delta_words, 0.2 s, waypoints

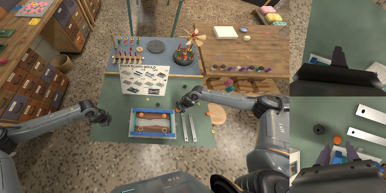R 299 809 226, 0 100 0, 45 0 -89, 48. L -272 754 115, 0 100 0, -21 0 98, 0. Base. Head -12 67. Camera 1706, 0 92 39, 100 0 0

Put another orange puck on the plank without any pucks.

R down 10 away 1 tipaway 0 L away 1 cw 1 open 1 B500500500
